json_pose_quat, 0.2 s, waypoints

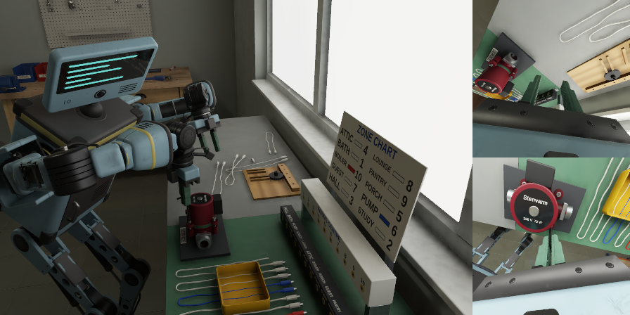R 491 -83 164, -1 1 -100, 82 -57 -1, 4. L 453 216 202, 31 -15 -94, 42 91 0, 40. Base. Camera 992 -971 737, -32 86 -40, 94 34 -4
{"right": {"position": [0.491, -0.083, 0.164], "rotation": [0.004, -0.885, -0.466, 0.001], "gripper": 0.004}, "left": {"position": [0.453, 0.216, 0.202], "rotation": [0.171, 0.212, 0.961, -0.040], "gripper": 0.040}, "base": [0.000, 0.000, 0.000]}

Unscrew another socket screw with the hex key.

{"right": {"position": [0.495, -0.084, 0.163], "rotation": [0.000, -0.746, -0.666, 0.001], "gripper": 0.000}, "left": {"position": [0.453, 0.216, 0.201], "rotation": [0.170, 0.212, 0.962, -0.039]}}
